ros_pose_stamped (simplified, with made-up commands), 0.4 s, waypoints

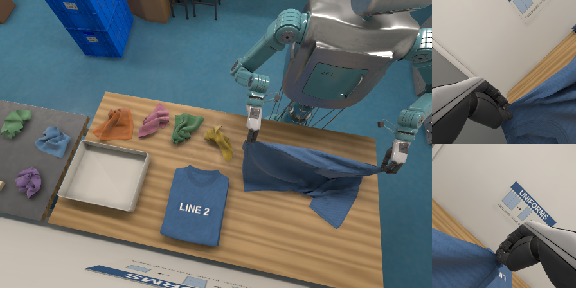R 432 -299 1107, 41 0 -91, 91 0 41, 0, tips 14 45 123, 21 52 124, 4 51 123. L 405 289 1005, 32 1 -95, -95 0 -32, 0, tips 16 -41 123, 21 -57 126, 4 -55 125. Base. Camera 816 -358 1982, -36 -8 -93, -20 98 -1
right_pose: {position: {x: 0.4316, y: -0.2987, z: 1.1071}, orientation: {x: 0.691, y: 0.692, z: 0.147, w: 0.148}}
right_gripper: {position: 0.0000}
right_thumb: {thumb_x: 0.0144, thumb_y: 0.0448, thumb_z: 0.1225}
right_index: {index_x: 0.0212, index_y: 0.0519, index_z: 0.1245}
right_middle: {middle_x: 0.0044, middle_y: 0.0512, middle_z: 0.1232}
left_pose: {position: {x: 0.4046, y: 0.2890, z: 1.0054}, orientation: {x: -0.697, y: 0.698, z: -0.112, w: 0.118}}
left_gripper: {position: 0.0000}
left_thumb: {thumb_x: 0.0165, thumb_y: -0.0415, thumb_z: 0.1233}
left_index: {index_x: 0.0206, index_y: -0.0570, index_z: 0.1256}
left_middle: {middle_x: 0.0041, middle_y: -0.0549, middle_z: 0.1248}
base: {forward: 0.0000, left: 0.0000, turn_left: 0.000}

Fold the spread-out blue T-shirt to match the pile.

right_pose: {position: {x: 0.4723, y: -0.2945, z: 1.1567}, orientation: {x: 0.684, y: 0.685, z: 0.177, w: 0.178}}
right_gripper: {position: 0.0004}
right_thumb: {thumb_x: 0.0203, thumb_y: 0.0786, thumb_z: 0.1015}
right_index: {index_x: 0.0189, index_y: 0.0288, index_z: 0.1118}
right_middle: {middle_x: 0.0044, middle_y: 0.0418, middle_z: 0.1183}
left_pose: {position: {x: 0.4529, y: 0.2930, z: 1.0520}, orientation: {x: -0.693, y: 0.693, z: -0.139, w: 0.140}}
left_thumb: {thumb_x: 0.0212, thumb_y: -0.0781, thumb_z: 0.1019}
left_index: {index_x: 0.0194, index_y: -0.0294, index_z: 0.1113}
left_middle: {middle_x: 0.0047, middle_y: -0.0421, middle_z: 0.1178}
base: {forward: 0.0000, left: -0.0002, turn_left: 0.000}
